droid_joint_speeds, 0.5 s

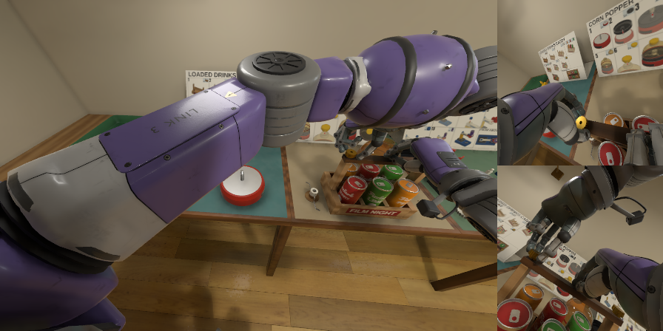R joints 77 51 -52 108 -164 29 -131, 644 -134 189, 63 28 -72, 66 31 69, 0, tips 16 52 121, 25 55 126, 6 55 126, -10 42 59. L joints 127 -9 -93 50 66 -110 118, 606 -34 201, 0 -2 -100, -42 -91 2, 29, tips 15 -25 124, 23 -69 125, 7 -69 125, -10 -40 66. Torso joints 374. Base. Head 29 44. Camera 173 40 477, 63 35 -69, 49 -87 0

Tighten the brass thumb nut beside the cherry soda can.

[0.00, 0.00, 0.00, 0.00, 0.00, 0.00, 0.00, 1.00, 0.000, 0.000, 0.000, 0.000, 0.000, 0.000, 0.000, 0.000, 0.000, 0.000, 0.000, 0.000, -0.02, -0.17, 0.01, -0.37, 0.00, -0.08, 0.05, 0.95, -0.002, -0.003, 0.000, 0.000, 0.004, 0.000, 0.000, 0.005, 0.000, 0.000, 0.000, 0.000, 0.000, 0.000, 0.000, 0.000, 0.00, 0.00]
